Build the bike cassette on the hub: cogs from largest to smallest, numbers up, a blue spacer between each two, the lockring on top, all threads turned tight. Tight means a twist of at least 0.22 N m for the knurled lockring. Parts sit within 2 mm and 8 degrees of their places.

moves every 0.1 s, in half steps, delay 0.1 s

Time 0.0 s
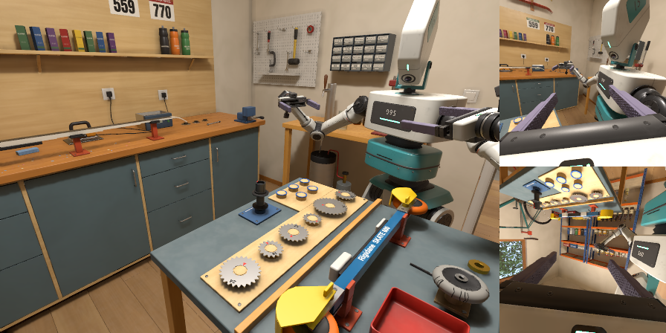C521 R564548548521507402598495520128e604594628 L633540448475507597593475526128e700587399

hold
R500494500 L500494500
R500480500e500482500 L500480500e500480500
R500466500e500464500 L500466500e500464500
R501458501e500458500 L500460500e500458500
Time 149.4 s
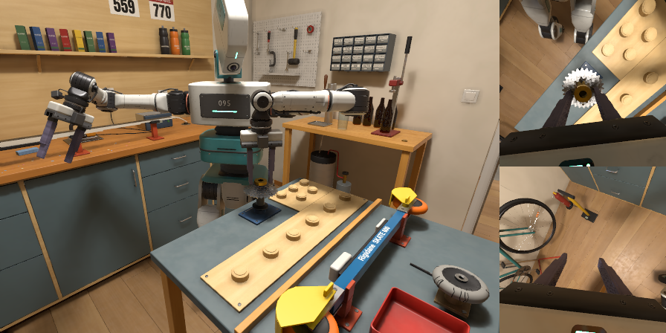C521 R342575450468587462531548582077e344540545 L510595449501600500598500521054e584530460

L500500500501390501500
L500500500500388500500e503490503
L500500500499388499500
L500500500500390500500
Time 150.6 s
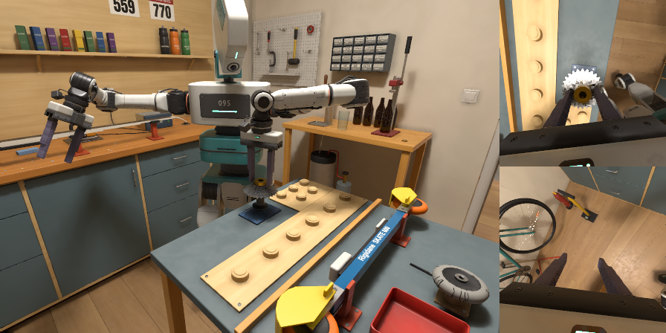C521 R342575450468587462531548582077e344540545 L510595449500600501408500540054e584524462

L500500500500390500500
L500500500500390500500
L500500500500388500500e499486504
L500500500500388500500
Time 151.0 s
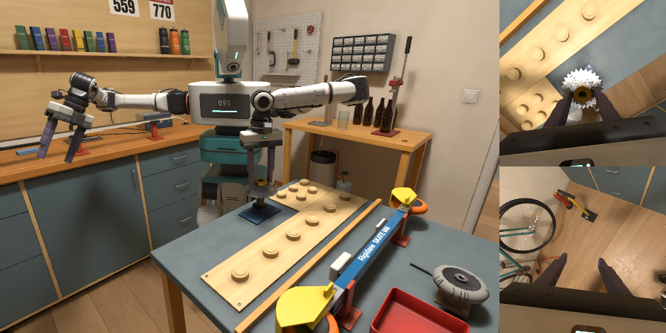C521 R342575450468587462531548582077e344539545 L510595449500600500409500459054e584521462

L500500500500394500500
L500500500500414500500
L500500500500438500500
L500500500500466500500
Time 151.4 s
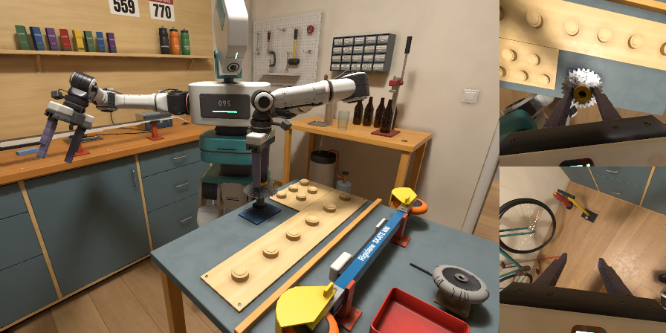C521 R342575450468587462531548582077e344540545 L510595449500600500463500407054e584519463

hold
hold
L500500500500500500460
L500500500500500500460
L500500500500500500460
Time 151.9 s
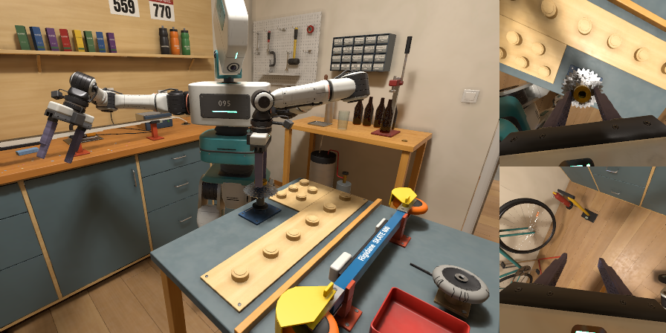C521 R342575450468587462531548582077e344540545 L510595449500600500478500403054e584519463

hold
L500500500500500500460
L499500499500500500490
L499500499500508500490
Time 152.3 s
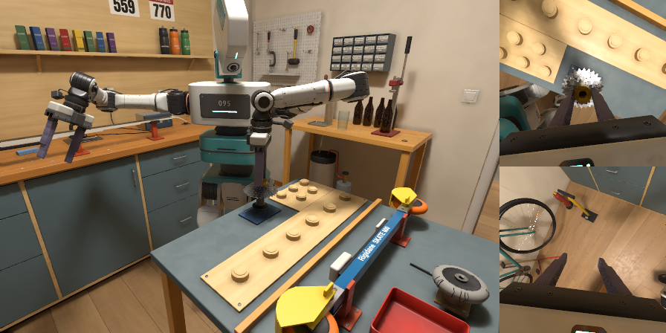C521 R342575450468587462531548582077e344540545 L510595449500600500478500403041e584519463

L499500499500546500490e499498499
L499500499500588500500
L499500499500608500500
L499500499500612500500
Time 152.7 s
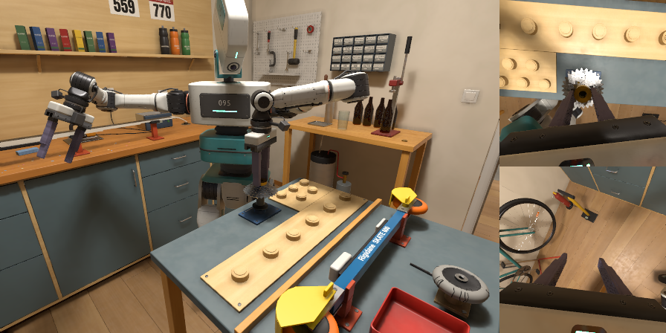C521 R342575450468587462531548582077e344539545 L510595449500600500438500421041e584519463

L499500499500612500500e501506499
L499500499500612500500
L499500499500612500500
L499500499500612500500
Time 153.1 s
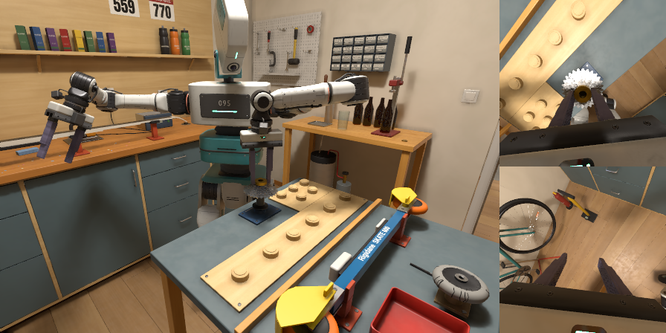C521 R342575450468587462531548582077e344540545 L510595449501600500400501493041e584521462

L499500499500612500500
L499500499501612501500e499506499
L499500499501612501500
L499500499501612501500
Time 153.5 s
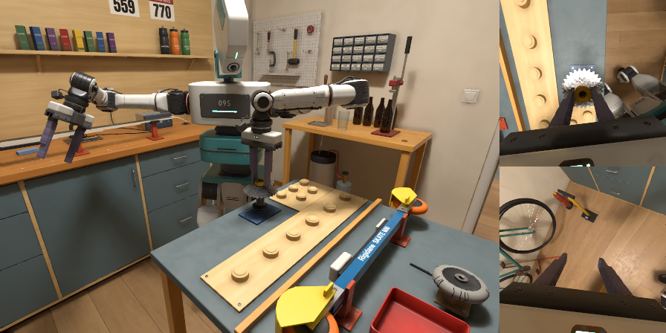C521 R342575450468587462531548582077e344540545 L510595449501600500428500570041e584524462

L499500499500612503500
L499500499501612501500e501510499
L499500499501612501500
L499500499501610501500
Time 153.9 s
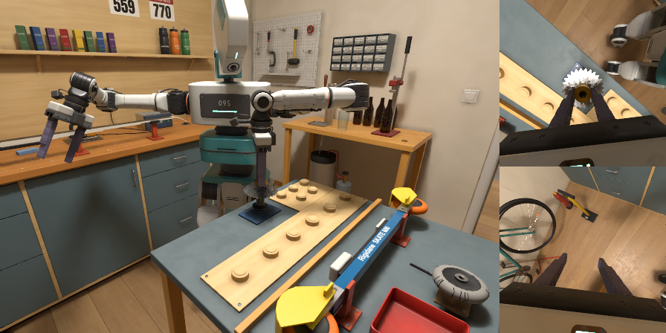C521 R342575450468587462531548582077e344540545 L510595449501600500504500600041e584526461

L499500499501610501500e503506500
L499500499501612501500
L499500499500612500500
L499500499500612500500
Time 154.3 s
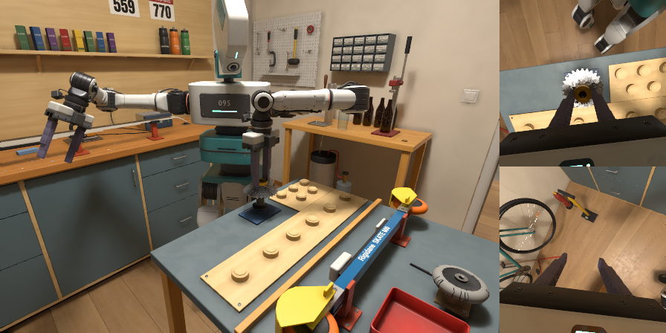C521 R342575450468587462531548582077e344539545 L510595449500600500577500564041e585528461

L499500499500612500500e499504499
L499500499500612500500
L499500499500610500500
L499500499500610500500
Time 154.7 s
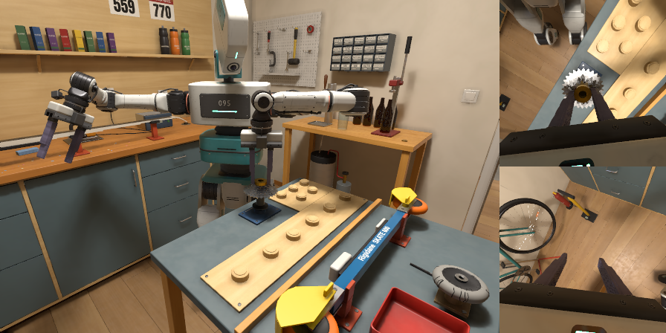C521 R342575450468587462531548582077e344540545 L510595449500600500599500485041e585530461

L499500499500612500500e499504499
L499500499500608500500
L499500499500588500500
L499500499500562500500
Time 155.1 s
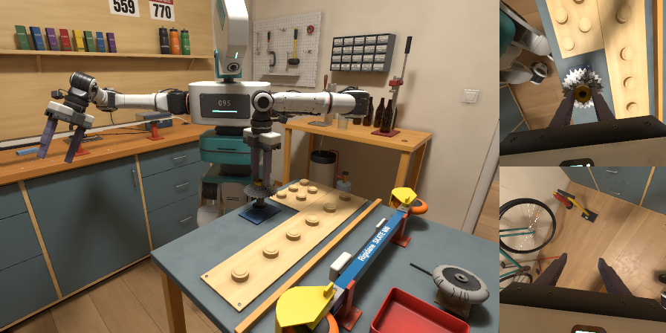C521 R342575450468587462531548582077e344540545 L510595449500600500558500419041e584532460

L499500499500534500500
hold
hold
L499500499500500500514
